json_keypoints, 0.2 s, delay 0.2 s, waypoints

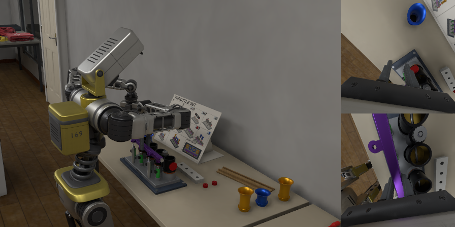R 341 110 149, 0 0 -100, 100 -5 0, 21. L 401 362 184, 0 0 -100, 60 -80 0, 32. Base. Camera -533 -1413 931, 53 79 -33, 83 -55 2
{"right": {"points": [340.9, 109.6, 269.0, 320.5, 111.1, 149.0, 361.9, 109.0, 149.1]}, "left": {"points": [400.3, 361.7, 304.4, 416.5, 340.8, 184.5, 385.0, 382.6, 184.4]}, "base": [0.0, 0.0, 0.000]}

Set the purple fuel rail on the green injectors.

{"right": {"points": [341.7, 111.2, 261.3, 331.8, 112.1, 141.2, 352.0, 111.1, 141.3]}, "left": {"points": [399.6, 361.1, 303.9, 415.8, 340.2, 184.0, 384.4, 382.0, 183.9]}, "base": [0.1, 0.1, 0.000]}
